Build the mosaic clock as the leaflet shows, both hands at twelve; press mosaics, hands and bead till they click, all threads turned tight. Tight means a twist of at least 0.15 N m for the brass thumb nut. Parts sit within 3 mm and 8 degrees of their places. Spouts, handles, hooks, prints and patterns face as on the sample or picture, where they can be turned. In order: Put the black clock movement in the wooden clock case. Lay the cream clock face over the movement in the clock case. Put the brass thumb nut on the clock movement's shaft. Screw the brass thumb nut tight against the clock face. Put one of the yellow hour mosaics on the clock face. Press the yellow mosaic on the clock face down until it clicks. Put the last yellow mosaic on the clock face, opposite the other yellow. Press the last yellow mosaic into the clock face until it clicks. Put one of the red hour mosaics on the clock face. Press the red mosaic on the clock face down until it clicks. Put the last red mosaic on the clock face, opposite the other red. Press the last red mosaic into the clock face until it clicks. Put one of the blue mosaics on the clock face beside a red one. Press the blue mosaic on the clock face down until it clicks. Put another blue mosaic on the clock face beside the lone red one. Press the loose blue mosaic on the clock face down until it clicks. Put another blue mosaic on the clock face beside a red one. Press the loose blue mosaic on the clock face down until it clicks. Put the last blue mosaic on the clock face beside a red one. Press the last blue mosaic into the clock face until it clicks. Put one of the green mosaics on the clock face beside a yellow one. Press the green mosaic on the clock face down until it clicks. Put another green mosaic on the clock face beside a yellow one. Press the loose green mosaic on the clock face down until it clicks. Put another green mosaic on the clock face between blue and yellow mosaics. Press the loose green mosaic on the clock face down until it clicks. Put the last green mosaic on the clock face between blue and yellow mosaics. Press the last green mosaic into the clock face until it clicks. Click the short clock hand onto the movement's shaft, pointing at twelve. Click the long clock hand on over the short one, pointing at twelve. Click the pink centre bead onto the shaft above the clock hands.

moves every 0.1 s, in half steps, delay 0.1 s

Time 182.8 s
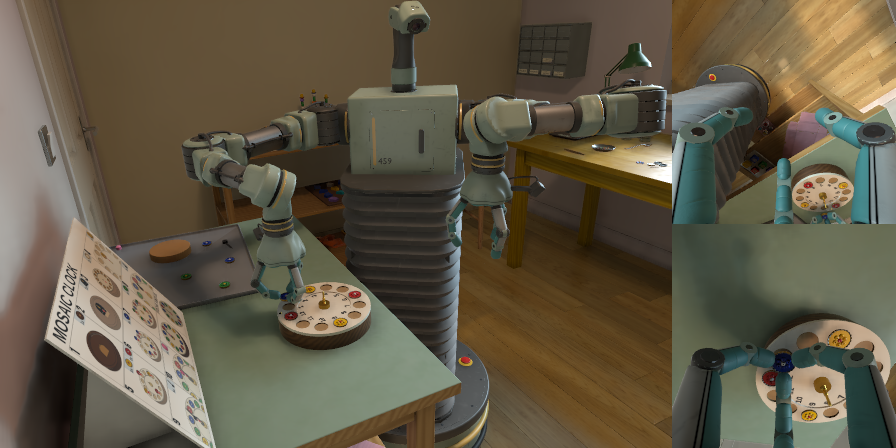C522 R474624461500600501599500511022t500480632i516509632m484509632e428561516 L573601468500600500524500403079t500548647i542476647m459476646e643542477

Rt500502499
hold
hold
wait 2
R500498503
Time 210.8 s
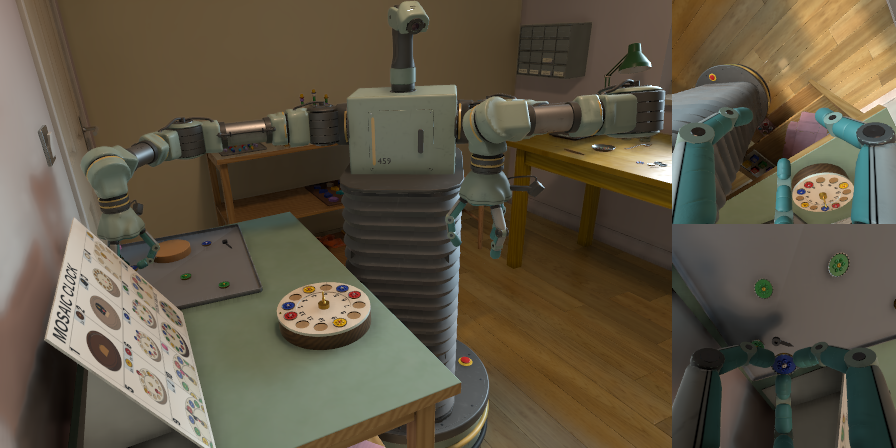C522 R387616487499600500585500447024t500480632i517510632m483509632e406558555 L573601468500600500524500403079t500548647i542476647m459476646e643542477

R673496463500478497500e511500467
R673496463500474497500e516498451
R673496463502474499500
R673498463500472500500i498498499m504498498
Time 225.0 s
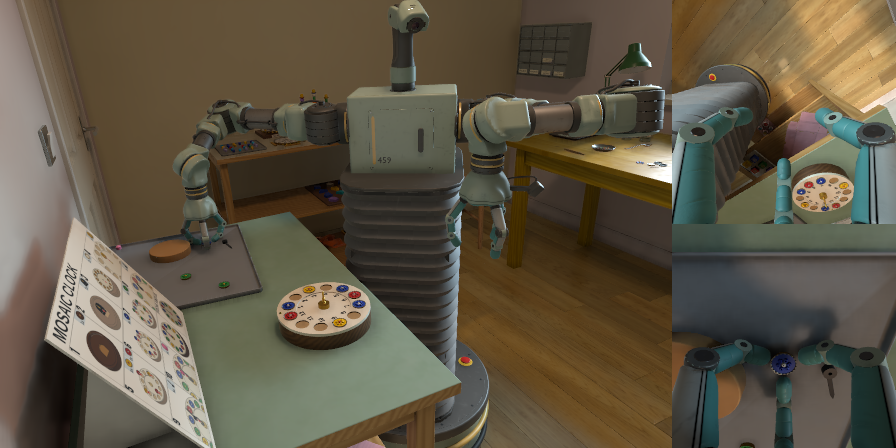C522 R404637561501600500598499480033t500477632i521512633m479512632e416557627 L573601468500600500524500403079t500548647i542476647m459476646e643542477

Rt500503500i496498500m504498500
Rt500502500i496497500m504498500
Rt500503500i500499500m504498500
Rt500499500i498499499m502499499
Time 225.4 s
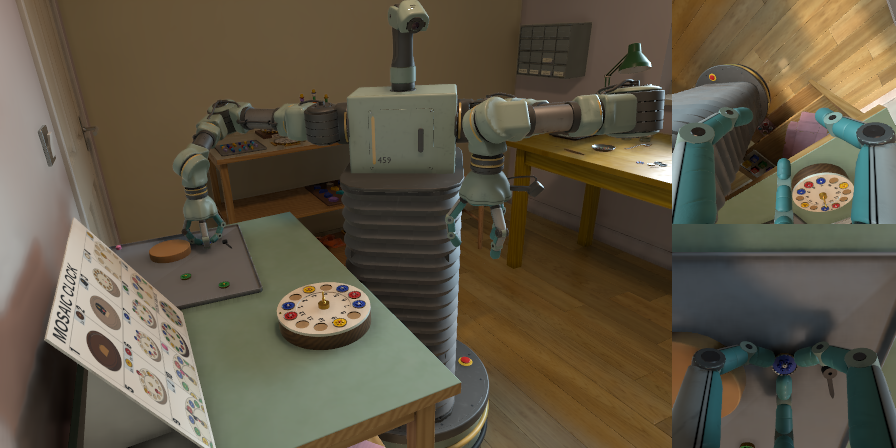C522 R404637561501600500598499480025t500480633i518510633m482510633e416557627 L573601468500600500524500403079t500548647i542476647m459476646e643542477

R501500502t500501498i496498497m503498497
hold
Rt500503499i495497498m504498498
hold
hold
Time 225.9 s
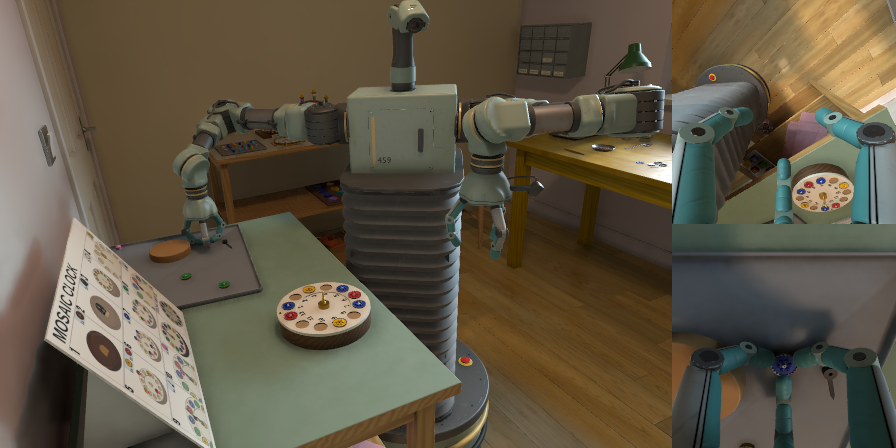C522 R404637561501600500598499480024t500480632i517510632m483509632e416557627 L573601468500600500524500403079t500548647i542476647m459476646e643542477

R501492502
R503484500
R504462499
R509440489
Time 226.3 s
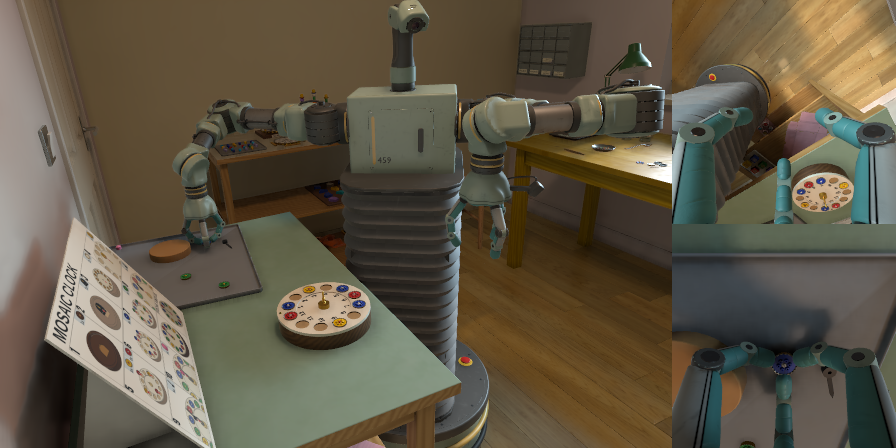C522 R404636561501600500598499480024t500480632i517509633m483510632e416557627 L573601468500600500524500403079t500548647i542476647m459476646e643542477

R528426462500498500500
R550426430500496500500
R574442396500492500500
R585464375500488500500
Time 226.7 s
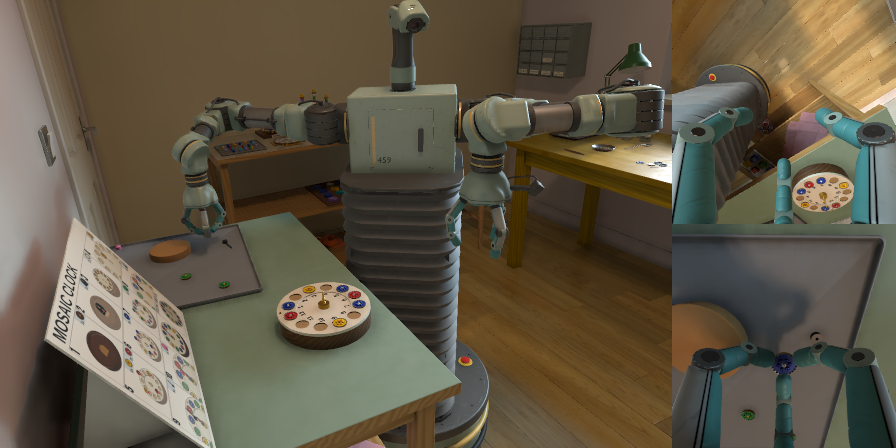C522 R409625554501600500598499481023t500480632i517509633m483510632e415555625 L573601468500600500524500403079t500548647i542476647m459476646e643542477

R593482366500486500500
R594492362500482500500
R597494362500480500500
R597496362498478501500
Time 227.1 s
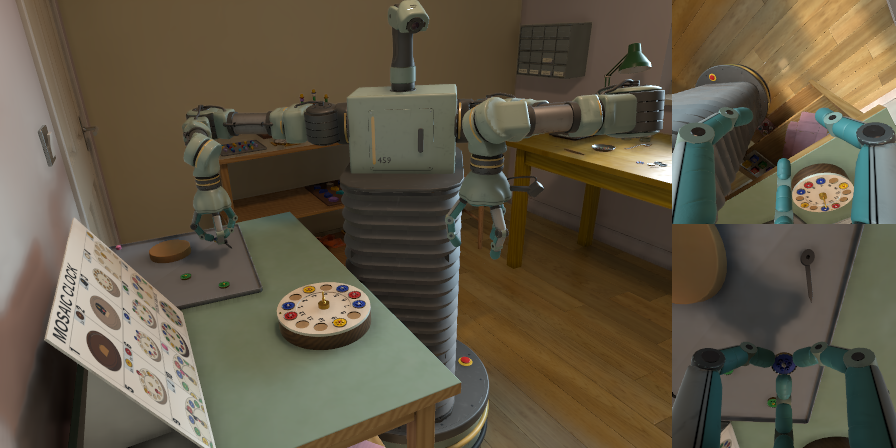C522 R423622532500600501599500489023t500480632i517509633m483510632e406557603 L573601468500600500524500403079t500548647i542476647m459476646e643542477

R596496360498478501500
R596496360498476501500e504516313
R596496360499476498500e519510316
R596496360499474498500
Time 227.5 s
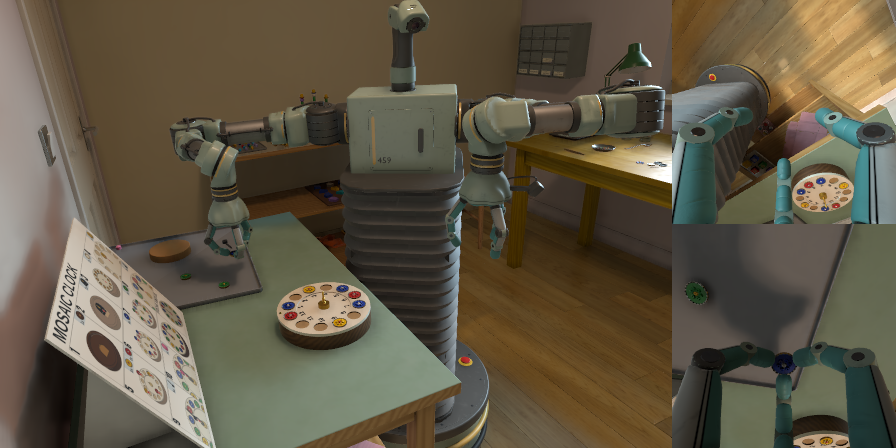C522 R438622509500600501600500502023t500480632i517509633m483510632e403561574 L573601468500600500524500403079t500548647i542476647m459476646e643542477

R596496360499476498500
R597496362498476501500
R596496363498476501500
R596498363498476501500m503497498
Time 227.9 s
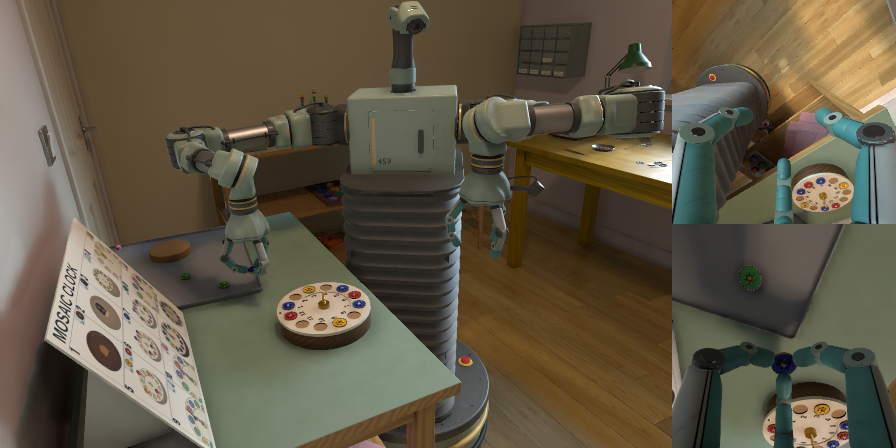C522 R454622486500600501599500516023t500480632i517509633m483510632e409562545 L573601468500600500524500403079t500548647i542476647m459476646e643542477

R594498362499478498500
R594498362499480498500
R591498367497482500500
R586500374498484501500
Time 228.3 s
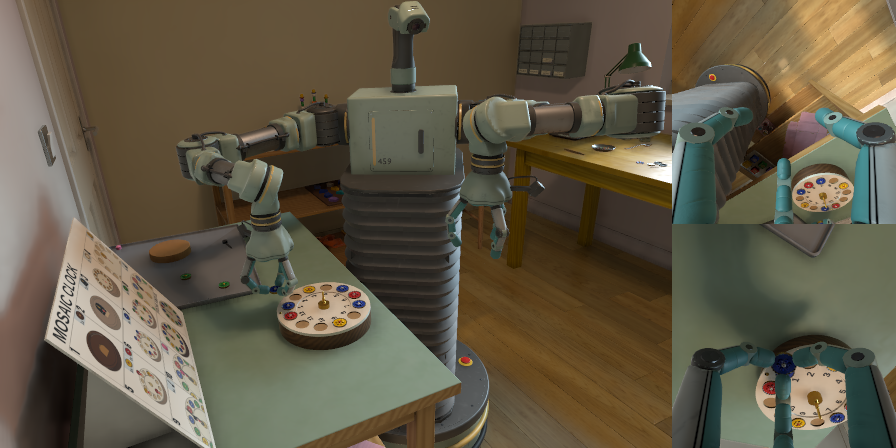C522 R469622463501600501596499528023t500480633i517509633m483509632e423562521 L573601468500600500524500403079t500548647i542476647m459476646e643542477

R574504393498488501500
R559508416497492500500
R537512449497494500500
R519514476
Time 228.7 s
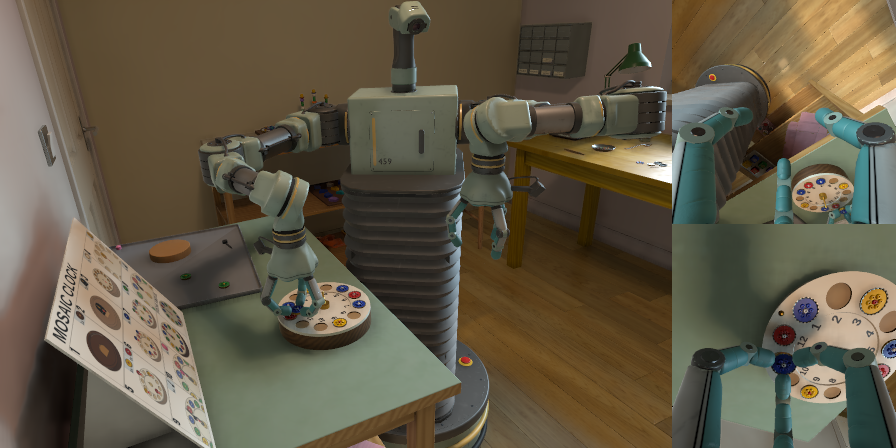C522 R481623446500600501594500534023t500480633i517509633m483509632e440561506 L574601467500600500524500403079t500548647i542476647m459476646e643542477

R506508492
hold
hold
R500498503
hold
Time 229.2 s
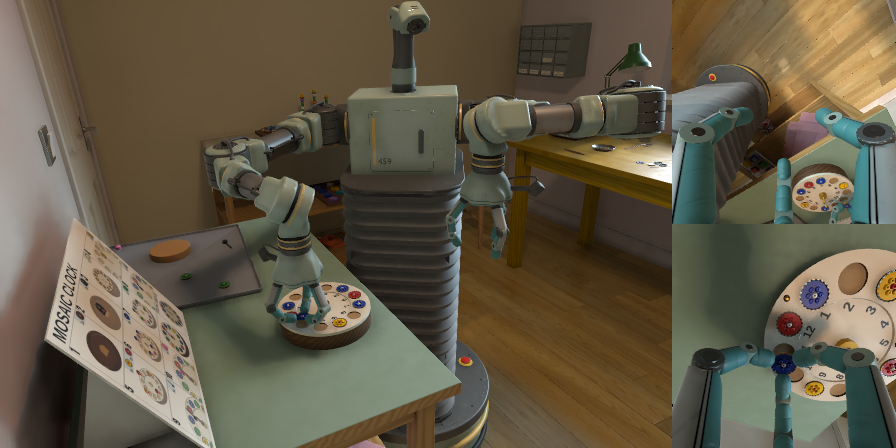C522 R483625444500600500593500535023t500480633i517509633m483509632e444562503 L573601468500600500524500403079t500548647i542476647m459476646e643542477

hold
Rt500503498m504499499
hold
R498498504
R497498505
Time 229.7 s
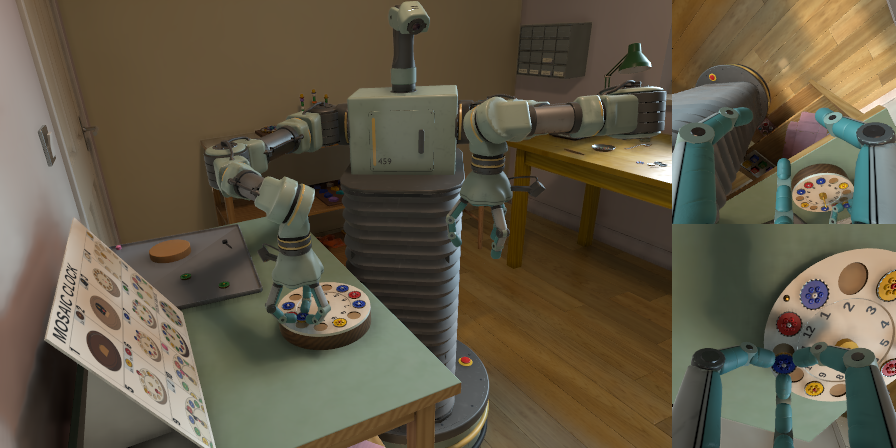C522 R482625444500600500594500535023t500481632i517509633m483509633e444563503 L573601468500600500524500403079t500548647i542476647m459476646e643542477

hold
hold
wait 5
R498500501500504500500
R498504501
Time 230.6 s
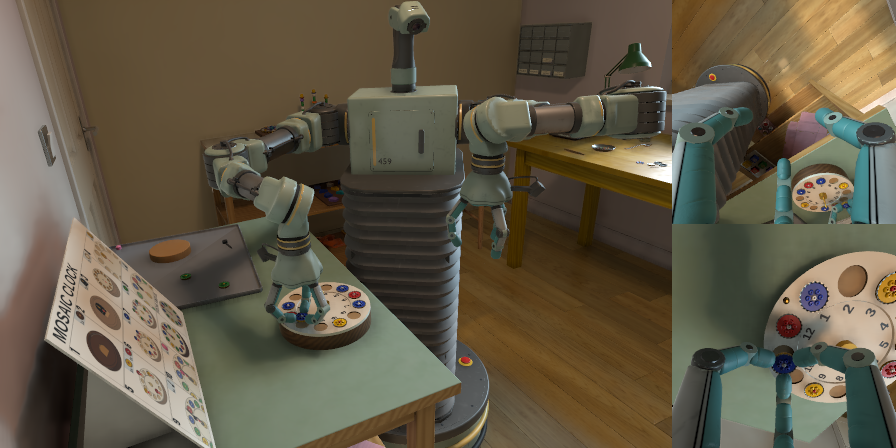C522 R482625444500600500594500535023t500481632i517509633m483509633e443563503 L573601468500600500524500403079t500548647i542476647m459476646e643542477

R497510503500506500500
R498514504
R498514504
R500510503t500502499i497498498m503498498
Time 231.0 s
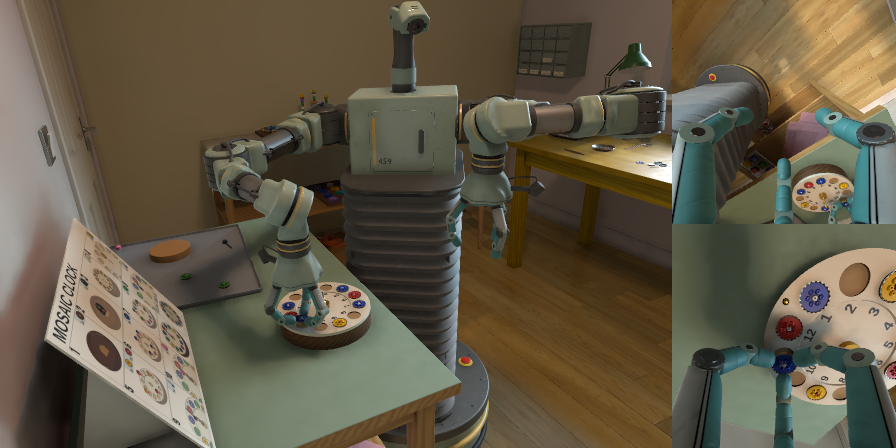C522 R482626444500600500594500533023t500481632i517509633m483509633e443564504 L573601468500600500524500403079t500548647i542476647m459476646e643542477

Rt500501500i499499500m501499500
Rt500499500i501500500m499500500
Rt500497500i502501500m498501500
Rt500496500i503502500m497502500
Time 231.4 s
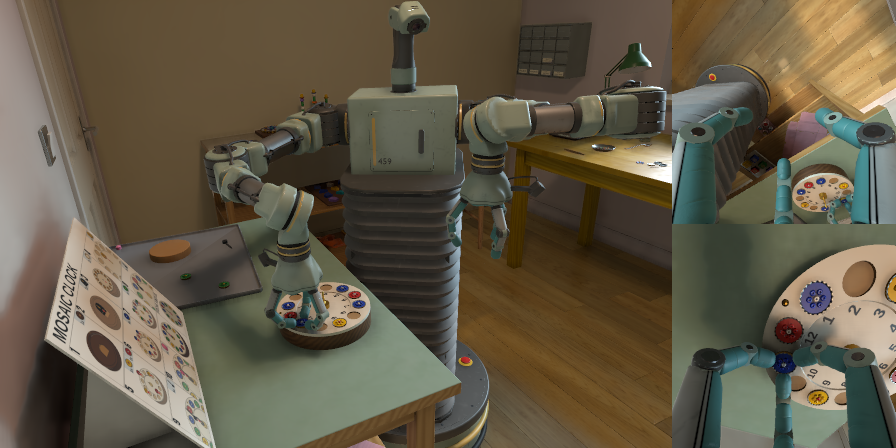C522 R482628444500600500595500533024t500481632i518509633m482509633e443565504 L573601468500600500524500403079t500548647i542476647m459476646e643542477

hold
R500498503
R500498503
Rm500501499
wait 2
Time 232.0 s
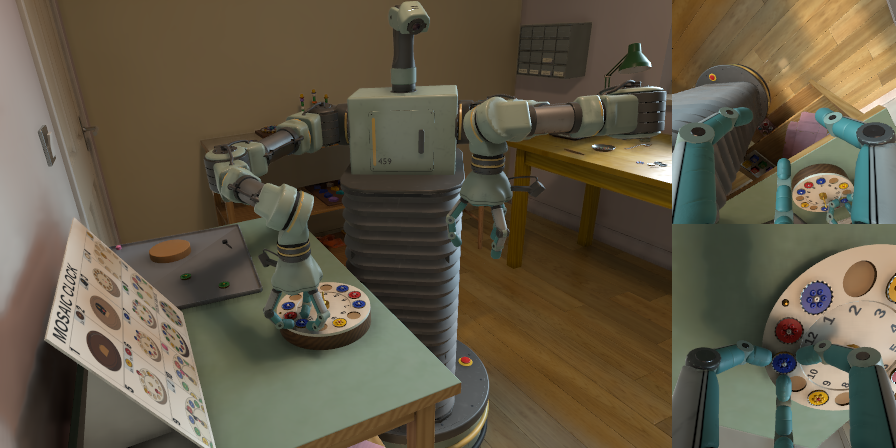C522 R482628444500600500595500533031t500477632i521511633m480512632e443565504 L573601468500600500524500403079t500548647i542476647m459476646e643542477

hold
R500492503
R500486503t500504500i496498499m503498500
R500484503t500505500i495498499m504498500
Rm504498500
Rt500503500i496498500m504498500
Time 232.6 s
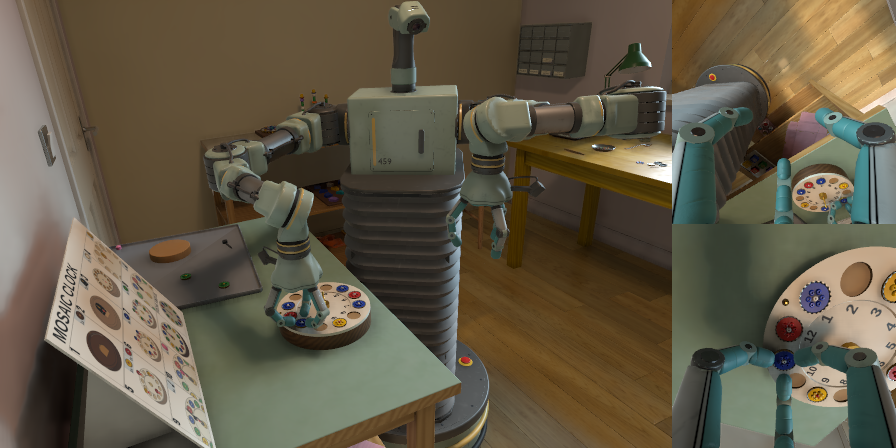C522 R482627444500600500595500533024t500480632i517510632m482510632e443564504 L573601468500600500524500403079t500548647i542476647m459476646e643542477

Rt500503500i496498500m504497500
Rt500503500
Rt500500499i498499499m502499499
Rt500506496i491495494m509495494
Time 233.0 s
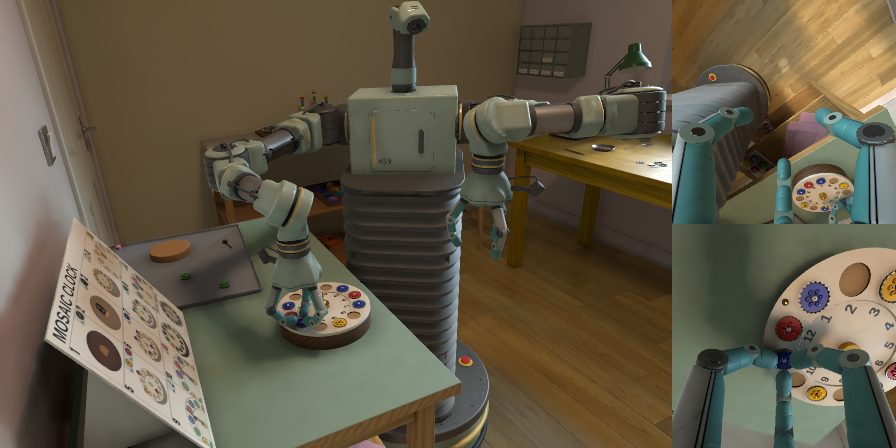C522 R482626444500600500595500533016t500484632i513508632m486508632e443564504 L573601468500600500524500403079t500548647i542476647m459476646e643542477

Rt500501500i498499499m502499499
Rt500505498i494496496m507496496
Rt500499502i504502503m496502503
Rt500499502i504502503
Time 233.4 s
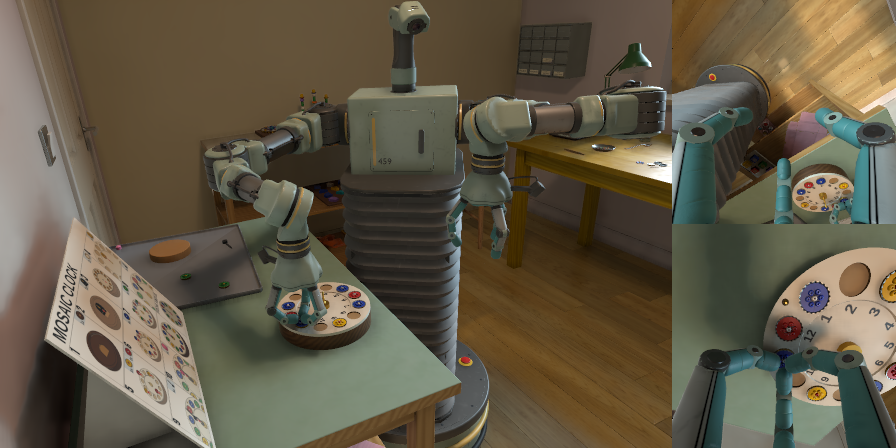C522 R482626444500600500595500533005t500488630i508505629m492505629e443564504 L573601468500600500524500403079t500548647i542476647m459476646e643542477

hold
R500502503
R500506503
R500512503
